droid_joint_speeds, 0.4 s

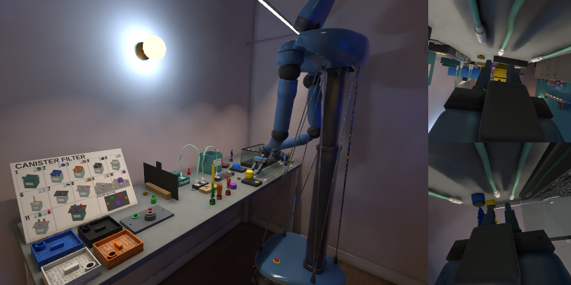R joints -9 -14 83 -52 -83 -69, 310 -357 849, 1 -79 -61, 100 1 0, 24. L joints -51 7 62 -32 -110 -38, 306 113 848, -1 79 -62, -100 -1 0, 36. Torso joints 830. Base. Camera -373 1388 1294, 63 -76 -17, -76 -64 3

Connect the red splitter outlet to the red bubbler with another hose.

[0.00, 0.01, -0.05, 0.00, 0.02, 0.03, 0.74, 0.00, 0.02, -0.06, 0.00, 0.03, 0.02, 0.62, 0.000, 0.000, 0.000, 0.000]
